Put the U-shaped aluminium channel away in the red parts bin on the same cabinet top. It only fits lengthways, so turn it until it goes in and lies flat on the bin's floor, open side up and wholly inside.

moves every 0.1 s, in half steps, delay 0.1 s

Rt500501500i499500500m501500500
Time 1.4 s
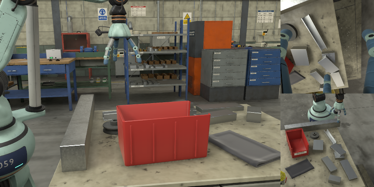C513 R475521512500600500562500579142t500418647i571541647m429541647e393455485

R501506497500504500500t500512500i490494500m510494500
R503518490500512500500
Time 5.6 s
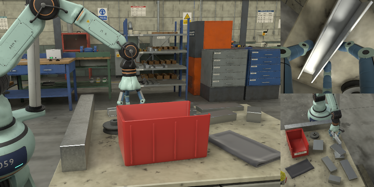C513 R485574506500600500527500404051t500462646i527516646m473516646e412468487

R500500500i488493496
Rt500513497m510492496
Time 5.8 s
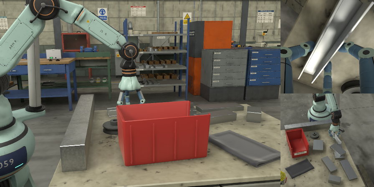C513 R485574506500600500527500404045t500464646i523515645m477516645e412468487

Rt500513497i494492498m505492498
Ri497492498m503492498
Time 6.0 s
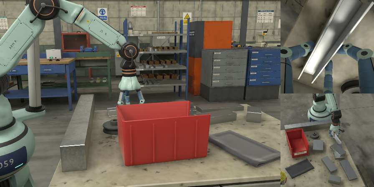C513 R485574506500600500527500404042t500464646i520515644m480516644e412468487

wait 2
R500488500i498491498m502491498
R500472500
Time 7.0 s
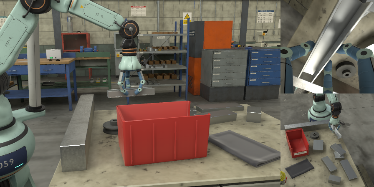C513 R486550503500600500528500404042t500463647i521514644m479514644e406463485

R528428423500504500500t500514496i500491499m500491499
R532444412
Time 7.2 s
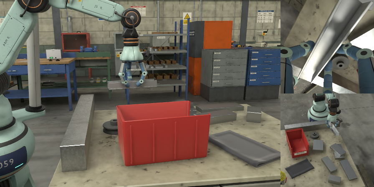C513 R489541495500600501527501404042t500463647i521514644m479514644e405462483

R534460405498502501500
R537470397498504501500
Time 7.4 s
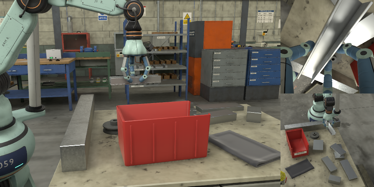C513 R493536486500600501525501403042t500463647i521514645m479514645e406463480

R538482395i501490498
R538490395
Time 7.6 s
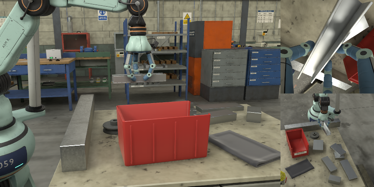C513 R497533474500600500524500403042t500463647i521514645m479514645e409466476

R537496397500504500500
R538500395
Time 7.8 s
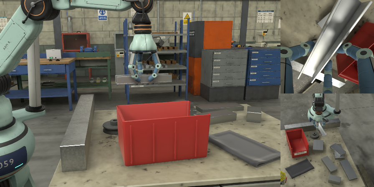C513 R501532463500600501524501403042t500463647i521513645m479514645e413470472

R538502395497504499500
R538502395
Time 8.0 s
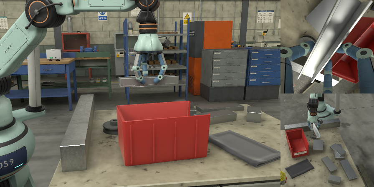C513 R505532451500600501522501402042t500463647i521513645m479514645e419476467

R535502398496502489500
R535504398493502481500
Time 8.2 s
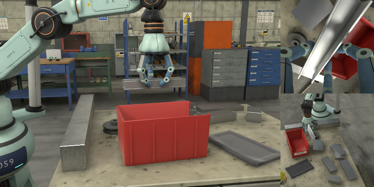C513 R511533437503600500521499402042t500463647i521513645m479514645e427489460

R531500408491502478500i500492499m499491499
R528500423491502478500
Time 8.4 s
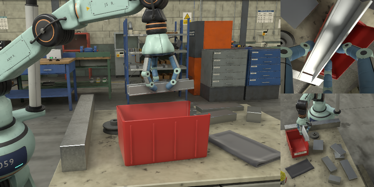C513 R513533429508600498520496402042t500463647i521513645m479514645e427491457

R519498445491502482500
R512498470494500490500
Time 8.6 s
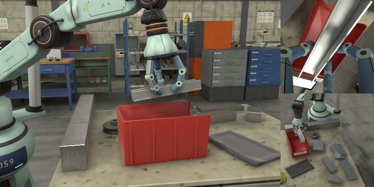C513 R516533421516599495519492402042t500463647i521513645m479514645e427492454

R506496487
R503500497499500496500
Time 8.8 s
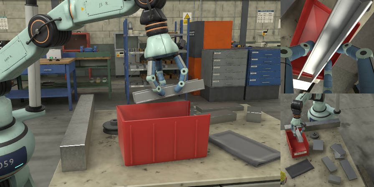C513 R517533418519598493518489402042t500463647i521513645m479514645e426492453

R502498499
hold
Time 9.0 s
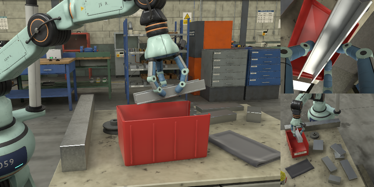C513 R517533418520598493518489402042t500463647i521513645m479514645e426491453

hold
R496512495501500504500
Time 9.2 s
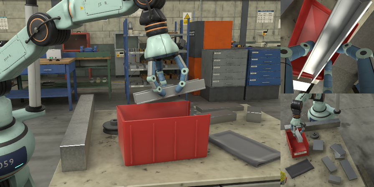C513 R517533418520598492518489402042t500463647i521513645m479514645e425491453

R490528491503500507500
R487544490504500511500
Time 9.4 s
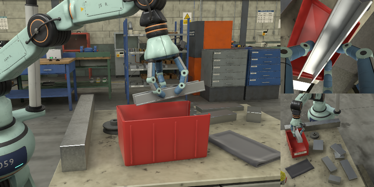C513 R517535417518598493518490402042t500463647i521513645m479514645e426491452

R486556492506500515500
R484568493507500517500
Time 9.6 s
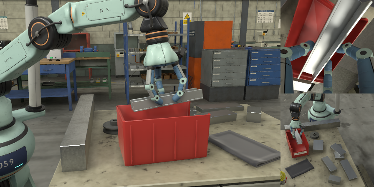C513 R515542416512599495519493402042t500463647i521513645m479514645e428496450

R485576495506502515500
R488580498505502513500
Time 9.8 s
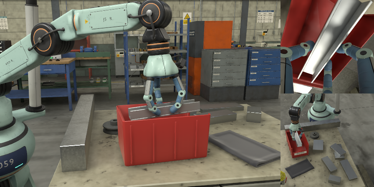C513 R513549416507600497519496402042t500463647i521513645m479514645e429498450

R496576500504500511500
R499574498
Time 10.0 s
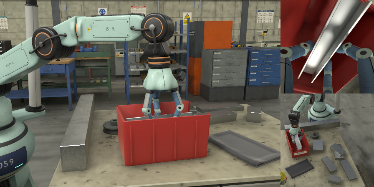C513 R512559416502600499519499402042t500463647i521513645m479514645e431504448

R500564500501500504500
R498548501
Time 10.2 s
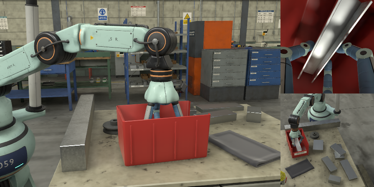C513 R512567416500600500519500402042t500463647i521513645m479514645e431505448

R500534500
R500522500
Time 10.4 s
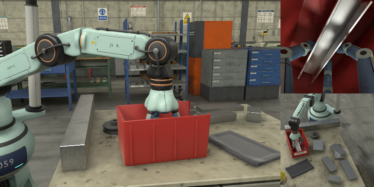C513 R512571416500600500519500402042t500463647i521513645m479514645e432506448

R500514500
R500508500
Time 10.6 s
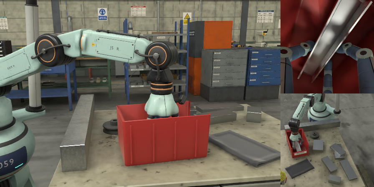C513 R512573416500600500519500402042t500463647i521513645m479514645e432506448

hold
hold
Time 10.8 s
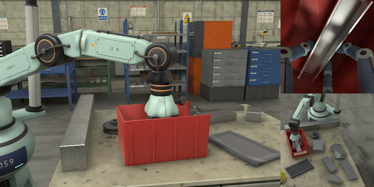C513 R512573416500600500519500402042t500463647i521513645m479514645e432506448

Rt500508498i500496499m500496499
Rt500501500i499500500m500500501
Rt500498500i502501500m498501500
Rt500496500i504502500m496502500
Rt500490500i515507501m485507501
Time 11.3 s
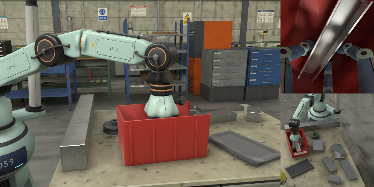C513 R512573416500600500519500402045t500461647i521515645m479516645e432506448

Rt500487500i521510501m479509501
Rt500494500i515507501m485507501
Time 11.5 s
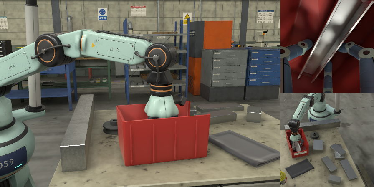C513 R512573416500600500519500402059t500456647i529518646m471519646e432506448

Rt500500499m492503500
hold
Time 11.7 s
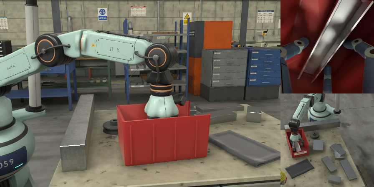C513 R512573416500600500519500402078t500451647i540523646m460524646e432506448

Rt500502500
R500492500
R500478500
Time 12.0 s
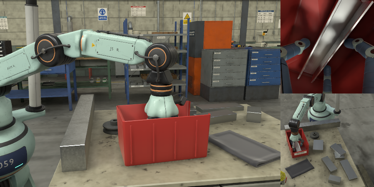C513 R512573416500600500519500402077t500453646i540523646m460523646e432506448

R500456500
R500436500499500498500
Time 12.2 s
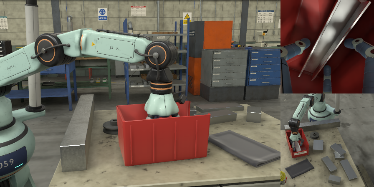C513 R512571416500600500519500402077t500453647i540523646m460523646e432506448

R498418501498500494500
R498404501496500491500
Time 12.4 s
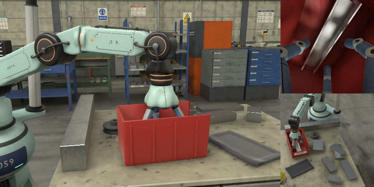C513 R512562415501600499519499402077t500453647i540523646m460523646e430503449

R494396502496500491500t500488500i511506500m490506500
R493396503496500491500t500476500i521512500m479512500
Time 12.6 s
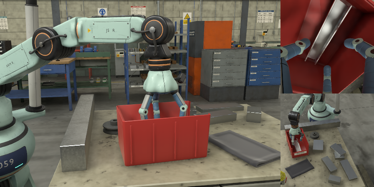C513 R512553416504600498519498402077t500453647i540523646m460523646e429500449

R482410509t500466499i529517500m471517500
R462436517503500507500t500476500
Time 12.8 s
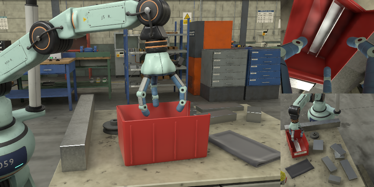C513 R511539416509600497519495402109t500437647i554531647m446531647e426493450

R455456518505500513500m488507499
R468476512504500511500t500497500
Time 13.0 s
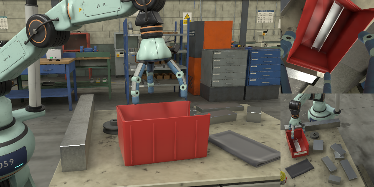C513 R506533418505600498519497402142t500419647i569540647m430540647e424490451

R483490507i501500500
R494498502501500504500
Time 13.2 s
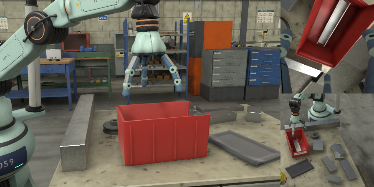C513 R503531419502600499519499402142t500418647i571541646m429541646e424489451

hold
hold
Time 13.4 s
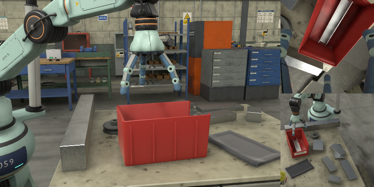C513 R503531419501600499519499402142t500418647i571541646m429541646e424489451

hold
hold
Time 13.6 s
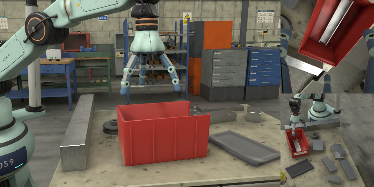C513 R503531419501600500519500402142t500418647i571541646m429541646e425490451

hold
hold
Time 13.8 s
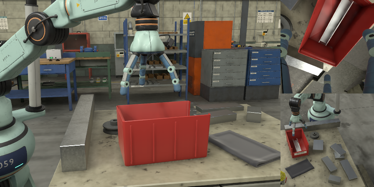C513 R503531419501600500519500402142t500418647i571541646m429541646e425490451

hold
hold
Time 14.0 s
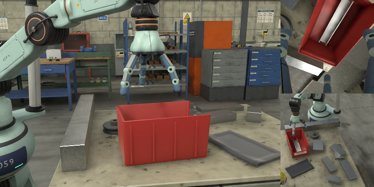C513 R503531419501600500519500402142t500418647i571541646m429541646e425490451

hold
hold
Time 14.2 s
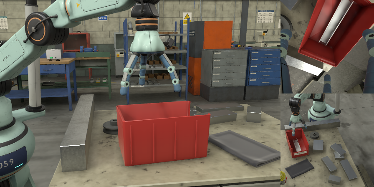C513 R503531419501600500519500402142t500418647i571541646m429541646e425490451

done
